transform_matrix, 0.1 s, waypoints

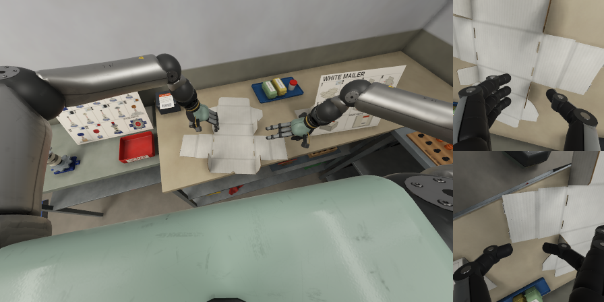R 450 -364 94, 20 23 -95, 19 94 27, 45, tips 0 -34 131, 23 103 129, 0 29 130, -23 103 129. L 552 -6 131, 3 -26 -97, 10 96 -26, 60, tips 0 40 144, 23 -38 146, 0 -38 146, -23 -38 146. Base. Head -11 62. Camera 119 -15 697, 46 -9 -88, -18 -98 0
right matrix: -0.962 0.190 0.196 0.450 0.234 0.945 0.230 -0.364 -0.142 0.267 -0.953 0.094; gripper: 0.045; thumb: 0.000 -0.034 0.131; index: 0.023 0.103 0.129; middle: 0.000 0.029 0.130; ring: -0.023 0.103 0.129
left matrix: -0.994 0.101 0.030 0.552 0.090 0.961 -0.261 -0.006 -0.055 -0.256 -0.965 0.131; gripper: 0.060; thumb: 0.000 0.040 0.144; index: 0.023 -0.038 0.146; middle: 0.000 -0.038 0.146; ring: -0.023 -0.038 0.146
base: 0.000 0.000 0.000
head: -0.185 1.080

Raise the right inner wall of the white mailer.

right matrix: -0.964 0.184 0.191 0.445 0.225 0.950 0.219 -0.368 -0.141 0.254 -0.957 0.085; thumb: 0.000 -0.033 0.130; index: 0.023 0.102 0.130; middle: 0.000 0.030 0.130; ring: -0.023 0.102 0.130
left matrix: -0.990 0.140 0.021 0.531 0.134 0.975 -0.176 -0.028 -0.045 -0.172 -0.984 0.119; thumb: 0.000 0.039 0.144
head: -0.194 1.074
